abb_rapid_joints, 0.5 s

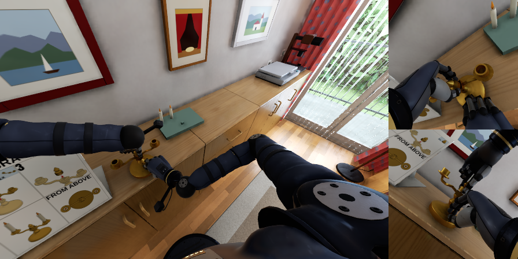R joints 54 30 -103 115 -37 -61 99, 486 61 40, 56 34 -76, 65 38 65, 1, tips 15 39 124, 23 56 125, 7 56 125, -10 40 66, -21 39 60. L joints 105 19 -118 110 60 -81 120, 533 87 118, 0 0 -100, -92 -39 0, 18, tips 16 -29 124, 23 -62 124, 6 -63 125, -10 -40 59, -21 -40 53. Torso joints 789. Base. Camera 140 -5 591, 64 -29 -71, -39 -92 2
T_ROB_R: MoveAbsJ [54.0,30.5,-103.1,114.7,-36.7,-60.8,99.3], vmax, fine, tool0;
T_ROB_R: g_MoveTo 1.4;
T_ROB_R: Set_thumb [15.3,39.3,123.9];
T_ROB_R: Set_index [23.4,55.8,125.2];
T_ROB_R: Set_middle [6.6,55.7,125.0];
T_ROB_R: Set_ring [-9.6,40.1,65.7];
T_ROB_R: Set_little [-21.4,39.0,60.1];
T_ROB_L: MoveAbsJ [104.8,19.1,-117.7,110.2,60.3,-81.3,120.3], vmax, fine, tool0;
T_ROB_L: g_MoveTo 18.4;
T_ROB_L: Set_thumb [16.4,-28.9,124.2];
T_ROB_L: Set_index [23.4,-61.8,124.4];
T_ROB_L: Set_middle [6.0,-62.8,124.5];
T_ROB_L: Set_ring [-9.6,-40.2,59.0];
T_ROB_L: Set_little [-21.1,-40.2,53.4];
Set_torso [788.9];
Set_base [0.0,0.0,0.0];

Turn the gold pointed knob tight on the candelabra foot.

T_ROB_R: MoveAbsJ [53.6,30.2,-103.4,113.4,-36.7,-60.2,99.7], vmax, fine, tool0;
T_ROB_R: g_MoveTo 21.4;
T_ROB_R: Set_thumb [14.4,19.2,127.0];
T_ROB_R: Set_index [23.4,55.0,125.2];
T_ROB_R: Set_middle [6.6,55.6,124.8];
T_ROB_R: Set_little [-21.2,39.1,60.2];
T_ROB_L: MoveAbsJ [110.2,32.5,-126.0,112.8,57.6,-39.4,66.9], vmax, fine, tool0;
T_ROB_L: g_MoveTo 3.9;
T_ROB_L: Set_thumb [14.9,-40.9,121.2];
T_ROB_L: Set_index [22.7,-58.9,123.5];
T_ROB_L: Set_middle [6.0,-58.8,123.5];
T_ROB_L: Set_ring [-10.6,-41.9,56.7];
T_ROB_L: Set_little [-21.3,-41.6,51.2];
Set_base [0.1,0.0,0.0];
